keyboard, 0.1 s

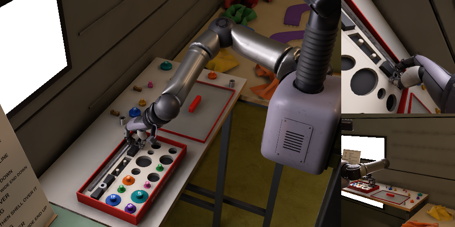R -99 880 983, 0 100 7, -89 -3 46, 15, tips 13 25 104, 20 51 105, 5 54 105, -9 36 47. Base. Camera 914, 0 61 79, 100 0 0

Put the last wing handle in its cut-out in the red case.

> x14
